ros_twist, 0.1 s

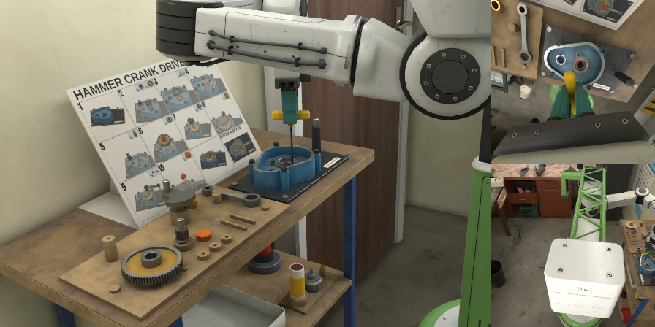R 122 -431 1012, 0 0 -100, -84 -54 0, 15. Base. Camera 983 283 1376, -65 -65 -38, -68 73 -7

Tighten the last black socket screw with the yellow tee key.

twist: {linear: {x: -0.007, y: -0.002, z: -0.001}, angular: {x: 0.01, y: 0.01, z: -2.10}}
gripper: {position: 0.000}
cmd_vel: {linear: {x: 0.000, y: 0.000}, angular: {z: 0.00}}
